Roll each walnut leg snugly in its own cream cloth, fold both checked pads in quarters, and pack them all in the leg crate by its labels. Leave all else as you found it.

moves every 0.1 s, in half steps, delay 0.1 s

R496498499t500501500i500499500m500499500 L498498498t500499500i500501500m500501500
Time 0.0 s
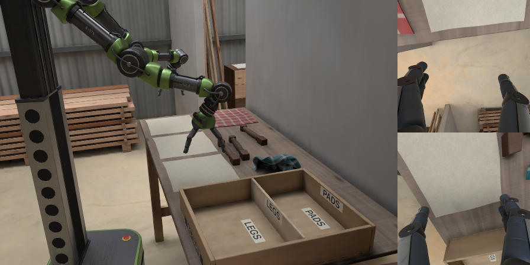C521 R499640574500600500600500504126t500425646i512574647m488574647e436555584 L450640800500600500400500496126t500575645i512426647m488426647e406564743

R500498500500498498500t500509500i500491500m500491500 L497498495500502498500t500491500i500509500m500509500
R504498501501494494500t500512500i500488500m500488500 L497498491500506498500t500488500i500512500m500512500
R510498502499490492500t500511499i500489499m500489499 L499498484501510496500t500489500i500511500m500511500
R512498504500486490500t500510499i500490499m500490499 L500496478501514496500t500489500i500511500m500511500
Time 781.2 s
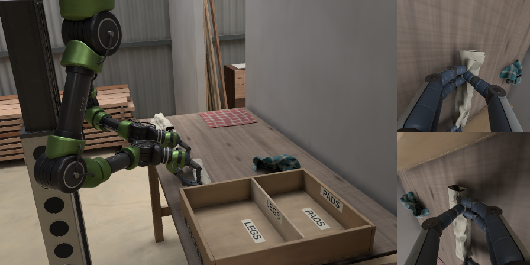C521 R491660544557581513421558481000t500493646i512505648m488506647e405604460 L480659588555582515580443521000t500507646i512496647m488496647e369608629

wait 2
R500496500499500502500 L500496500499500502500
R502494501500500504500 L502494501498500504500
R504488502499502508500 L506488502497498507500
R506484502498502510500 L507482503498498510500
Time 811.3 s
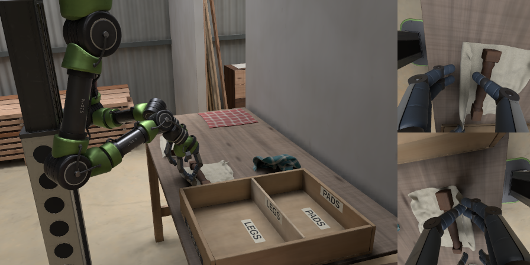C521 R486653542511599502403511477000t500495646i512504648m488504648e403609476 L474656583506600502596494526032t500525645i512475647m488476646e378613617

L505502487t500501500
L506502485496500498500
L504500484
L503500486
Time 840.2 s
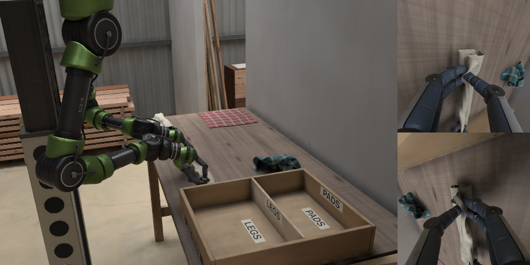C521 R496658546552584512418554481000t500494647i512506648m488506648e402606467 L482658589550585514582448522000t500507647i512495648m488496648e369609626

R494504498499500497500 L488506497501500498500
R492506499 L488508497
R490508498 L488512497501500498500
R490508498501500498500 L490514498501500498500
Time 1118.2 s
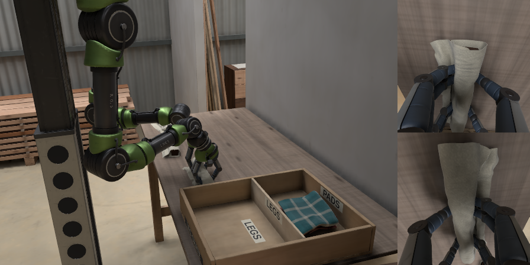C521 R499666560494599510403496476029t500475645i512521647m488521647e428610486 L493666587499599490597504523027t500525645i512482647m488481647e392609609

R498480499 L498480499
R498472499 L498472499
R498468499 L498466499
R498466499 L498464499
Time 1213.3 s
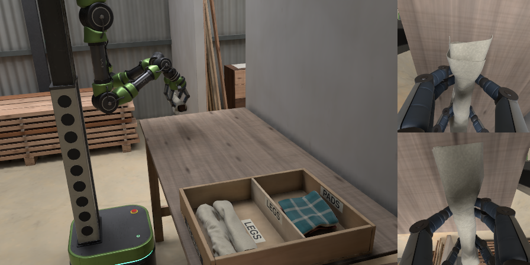C521 R468634715499599511404502474025t500478645i512520647m488520647e385611659 L460635742505599491597497525017t500520644i512487646m488485646e362611766

R517488483 L519488484499502497500t500493498i500505499m500508498
R510492491 L510494491i500504499
R504496495 L504496495t500495499m500506499
Li500503499
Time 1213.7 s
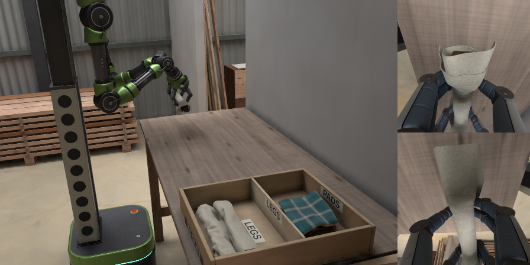C521 R471633713501599511403504475024t500478645i512519647m488520646e386611660 L463633740506599491597497525004t500513643i512493644m488491645e366611765

Lt500496499m500505498
Lt500496499i500503499m500505498
hold
Li500503500
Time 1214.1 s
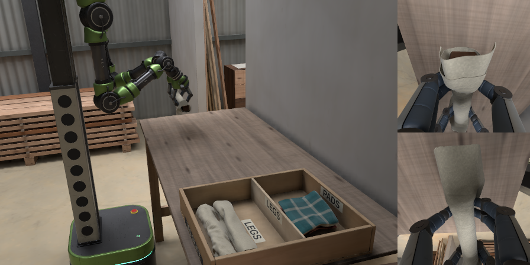C521 R471633713501599511403504475024t500479644i512519647m488520646e386611660 L463633740506599490597496524000t500511642i512495644m488492645e367611765

Lm500505499
Lt500496499
Li500503499
Lm500505498
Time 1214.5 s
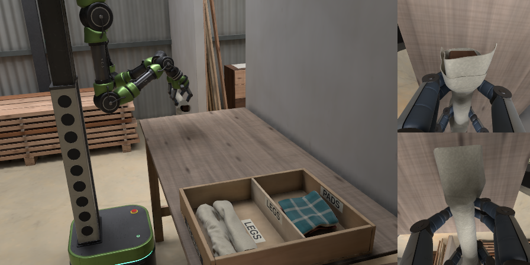C521 R471633713501599511403504475022t500480644i512519646m488519646e386611660 L463633740506599490597496524000t500510642i512496644m488493645e367611765

Lt500496499i500504499m500506498
hold
hold
Rt500507498i500493498m500494498 Lt500495498
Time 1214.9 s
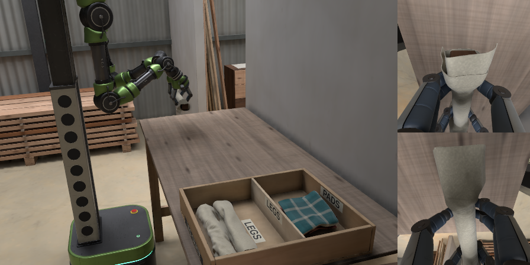C521 R471633713501599511403504475017t500483643i512516646m488517646e386611660 L463633740506599490597496524000t500510643i512496645m488494645e367611765

Li500504498
Rt500505499i500495499m500495499
Rt500505499i500495499
Rm500495499
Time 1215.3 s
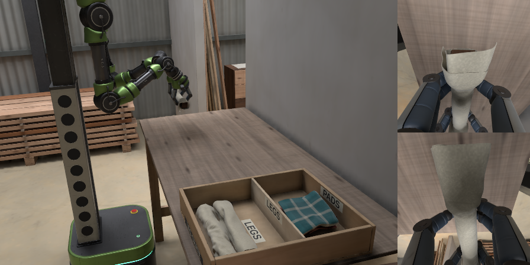C521 R471633713501599511403504475010t500486643i512512645m488514645e386611660 L463633740506599490597496524000t500510643i512496645m488494645e367611765

Rt500505499i500495499m500495499
hold
Rt500505499i500496499m500495499 Lm500505498
Ri500496499m500495499
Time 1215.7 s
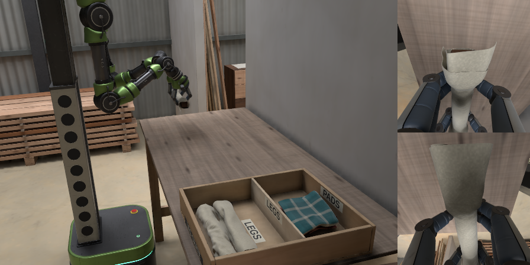C521 R471633713501599511403504475005t500488643i512510645m488512645e386611660 L463633740506599490597496524000t500510643i512496645m488494645e367611765

Rt500505499i500496499
Ri500496499m500495498 L497500501502500501500
Rt500505498i500496499
Ri500496499m500495498
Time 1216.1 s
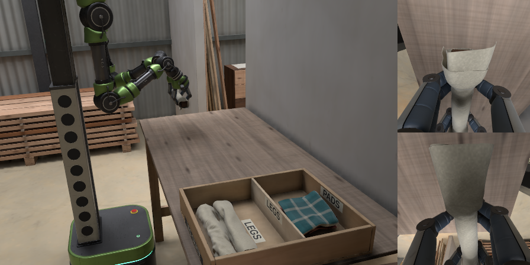C521 R471633713501599511403504475002t500490643i512508644m488510645e386611660 L463633740506599491597496524000t500510643i512496645m488495645e367611765

Rt500505498m500495499 L498498499 B500498500
B500496500
B500495500
Ri500496499 B500494500
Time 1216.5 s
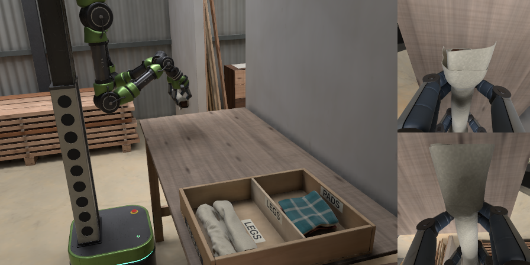C521 R471633712501599511403504475001t500490643i512508645m488510645e386611659 L464633739506599491597496524000t500510643i512496645m488495645e367611764

Rm500495498 B500493500
B500492500
B500491500
B500490500
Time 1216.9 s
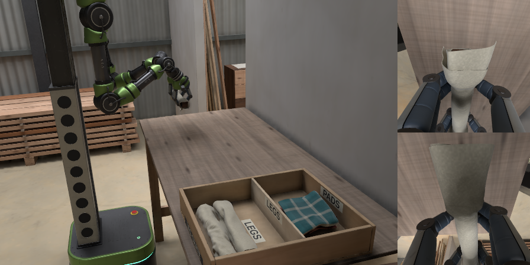C521 R472633709501599511403504475001t500490643i512507645m488510645e387611656 L464633736506599491597496524000t500510643i512496645m488495645e368611761

B500490500
B500490500
B500490500
B500490500
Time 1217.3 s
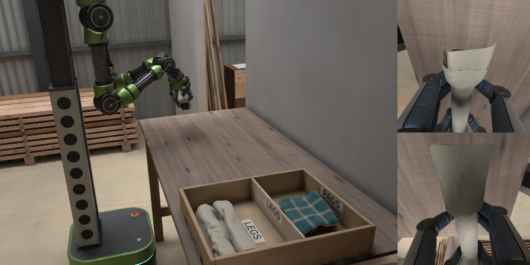C521 R473633704501599511403504475001t500490643i512507645m488510645e388611652 L466633731506599491597496524000t500510643i512496645m488495645e369611757

B500491500
B500491500
B500492500
B500493500
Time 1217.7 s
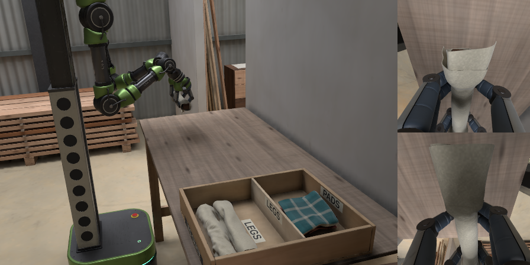C521 R474633700501599511403504475001t500490643i512507645m488510645e389611648 L467633727506599491597496524000t500510643i512496645m488495645e370611752

B500494500
B500496500
B500497500
hold
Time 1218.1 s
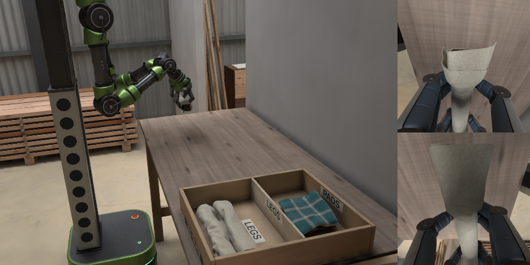C521 R475633698501599511403504475001t500490643i512507645m488510645e390611645 L467633725506599491597496524000t500510643i512496645m488495645e371611750

hold
B500499500
B500497500
B500495501
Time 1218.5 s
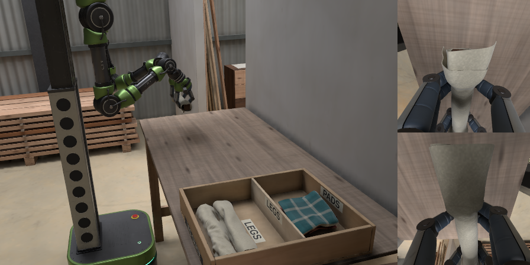C521 R475633698501599511403504475001t500490643i512507645m488510645e390611645 L467633725506599491597496524000t500510643i512496645m488495645e371611749

B500494501
B500493500
B499492499
B499491500
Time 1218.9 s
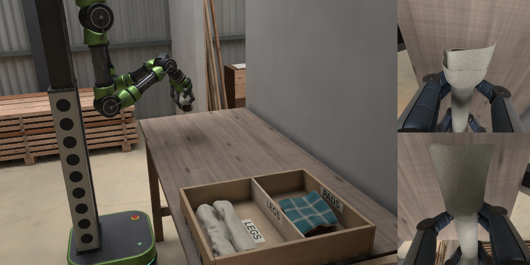C521 R476633695501599511403504475001t500490643i512507645m488510645e391611642 L468633722506599491597496525000t500510643i512496645m488495645e371611747

B500491500
B500490500
B500490500
B500490500
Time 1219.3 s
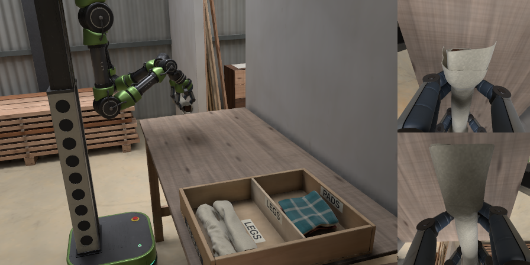C521 R477633691501599511403504475001t500490643i512507645m488510645e391611638 L469633718506599491597496525000t500510643i512496645m488495645e372611743

B500490500
B500490500
B500491500
B500492500
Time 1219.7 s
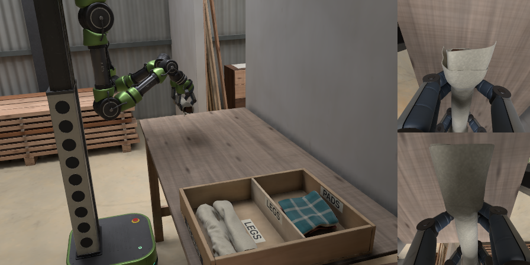C521 R478633686501599511403504475001t500490643i512507645m488510645e393611634 L470633713506599491597496525000t500510643i512496645m488495645e373611739

B500493500
B500494500
B500496500
B500497500
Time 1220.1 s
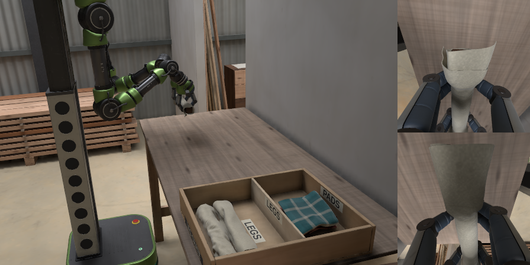C521 R479633684501599511403504475001t500490643i512507645m488510645e393611631 L471633711506599491597496525000t500510643i512496645m488495645e374611736

hold
B500499500
B500499500
B500497501
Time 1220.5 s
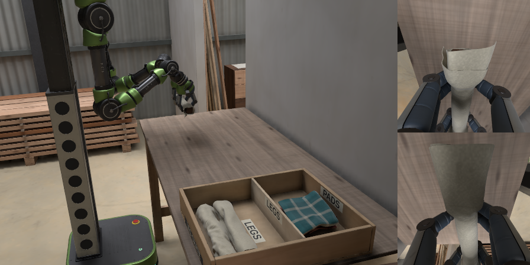C521 R479633683501599511403504475001t500490643i512507645m488510645e394611630 L471633710506599491597496525000t500510643i512496645m488495645e374611735

B500496501
B500494500
B500493499
B500492500
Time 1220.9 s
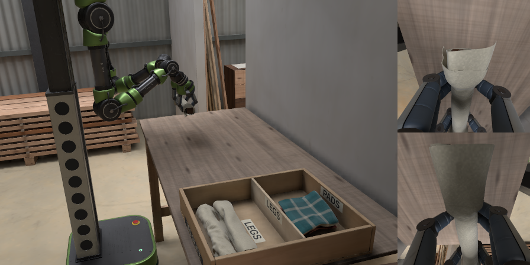C521 R479633681501599511403504474001t500490643i512507645m488510645e394611628 L471633708506599491597496525000t500510643i512496645m488495645e375611733

B500492500
B500491500
B500490500
B500490500
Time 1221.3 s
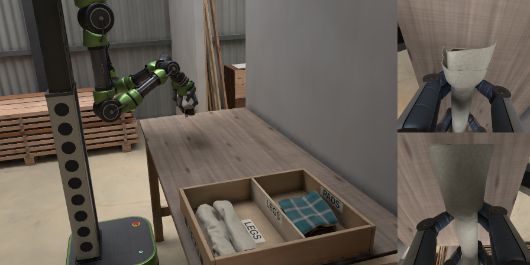C521 R480633677501599511403504474001t500490643i512507645m488510645e395611625 L472633704506599491597496525000t500510643i512496645m488495645e376611730

B500490500
B500490500
B500490500
B500491500
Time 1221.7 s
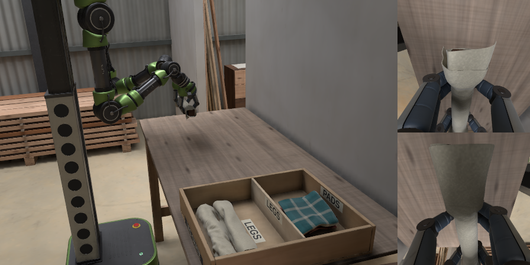C521 R481633673501599511403504474001t500490643i512507645m488510645e396611620 L473633700506599491597496525000t500510643i512496645m488495645e377611725

B500492500
B500493500
B500494500
B500496500
